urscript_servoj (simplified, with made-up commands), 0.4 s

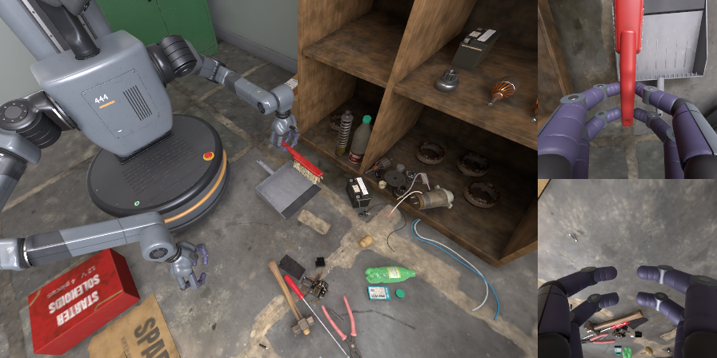R joints 68 58 -105 123 55 -61 -64, 505 -134 119, 11 13 -99, -75 67 0, 26, tips 22 -23 156, 22 23 156, -22 23 156, -22 -23 156. L joints -48 35 32 136 46 -93 91, 319 493 172, 3 0 -100, -9 -100 0, 15, tips 23 17 175, 22 -17 175, -22 -17 172, -22 18 172. Torso joints 16. Camera 932 -77 1019, -49 36 -80, 67 73 -9
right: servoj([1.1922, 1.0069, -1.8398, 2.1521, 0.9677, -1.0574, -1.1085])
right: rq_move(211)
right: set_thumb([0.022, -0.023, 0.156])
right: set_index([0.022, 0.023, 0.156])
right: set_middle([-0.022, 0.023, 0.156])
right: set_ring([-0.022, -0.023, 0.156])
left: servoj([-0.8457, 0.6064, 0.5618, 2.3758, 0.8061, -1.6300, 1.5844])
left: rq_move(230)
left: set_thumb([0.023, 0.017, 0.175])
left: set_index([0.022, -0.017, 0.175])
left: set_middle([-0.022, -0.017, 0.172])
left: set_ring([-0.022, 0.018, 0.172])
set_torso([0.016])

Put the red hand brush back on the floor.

right: servoj([1.1931, 1.0070, -1.8395, 2.1532, 0.9680, -1.0595, -1.1077])
right: rq_move(210)
right: set_index([0.022, 0.022, 0.156])
right: set_ring([-0.022, -0.022, 0.156])
left: servoj([-0.9098, 0.3554, 0.7505, 2.3774, 0.7782, -1.6534, 1.2614])
left: rq_move(255)
left: set_thumb([0.022, -0.014, 0.159])
left: set_index([0.022, 0.028, 0.145])
left: set_middle([-0.022, -0.002, 0.165])
left: set_ring([-0.022, 0.002, 0.166])
